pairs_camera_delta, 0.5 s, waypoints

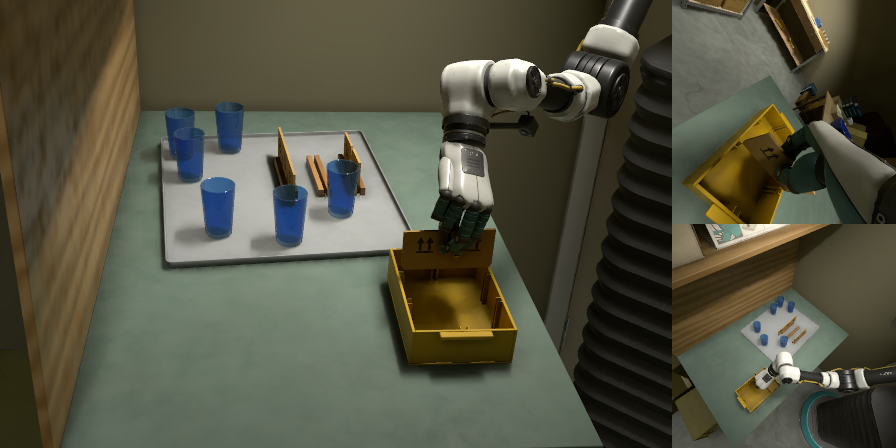R 161 28 1274, -33 85 41, 22 49 -85, 0, tips 15 39 124, 24 54 125, 7 52 125, -10 43 56, -22 42 51. Base. Camera 756, 4 -87 -50

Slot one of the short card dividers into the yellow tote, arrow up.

position x=-2 y=+21 z=+12 rotation rx=-0.2 ry=-0.1 rz=+0.8 thumb thumb_x=+3 thumb_y=+11 thumb_z=-3 index index_x=-1 index_y=-4 index_z=-1 middle middle_x=-1 middle_y=-6 middle_z=-3 ring ring_x=+0 ring_y=+0 ring_z=+0 little little_x=+1 little_y=-1 little_z=+1 | base forward=+0 left=+0 turn_left=+0.0
